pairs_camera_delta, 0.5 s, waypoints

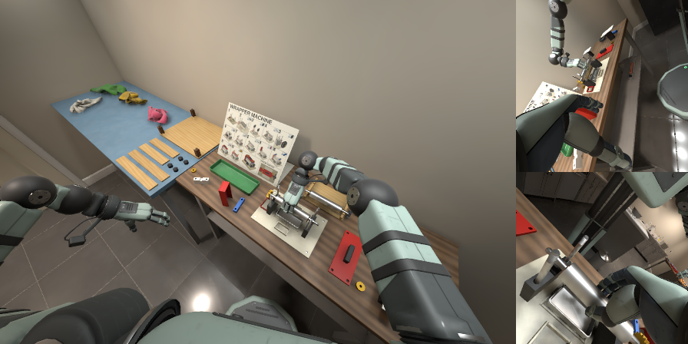R 137 144 678, 6 69 72, -62 59 -52, 25, tips 12 19 104, 18 57 105, 3 57 105, -11 57 102. L -343 172 548, 0 66 75, -97 19 -16, 81, tips 13 9 104, 20 -88 105, 5 -89 105, -8 -34 55. Base. Camera 711, 0 -66 -75

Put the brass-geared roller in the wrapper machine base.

R: position x=+0 y=+5 z=+2 rotation rx=+0.3 ry=-1.1 rz=-0.7 grip=-15 thumb thumb_x=+3 thumb_y=+45 thumb_z=-25 index index_x=-1 index_y=-28 index_z=-13 middle middle_x=+2 middle_y=-15 middle_z=-6 ring ring_x=+0 ring_y=-7 ring_z=-2 | L: position x=+0 y=+0 z=+0 thumb thumb_x=+0 thumb_y=+0 thumb_z=+0 index index_x=+0 index_y=+0 index_z=+0 middle middle_x=+0 middle_y=+0 middle_z=+0 ring ring_x=+0 ring_y=+0 ring_z=-1 | base forward=+0 left=+0 turn_left=+0.0
